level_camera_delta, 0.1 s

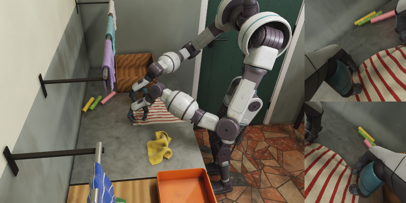R -100 1092 1463, -1 100 0, -100 -1 -9, 31, tips 19 31 154, 30 82 154, 6 82 155. L -93 1092 1267, 0 100 -1, 99 0 10, 40, tips 21 -28 153, 30 -88 155, 6 -88 155. Base. Camera 1913, 0 60 80, 100 1 0

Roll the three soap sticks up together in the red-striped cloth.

R497504499500500501497t502503500i500500500m500500500 L497504499500500499502t500500501i500497501m500500500 B500500500
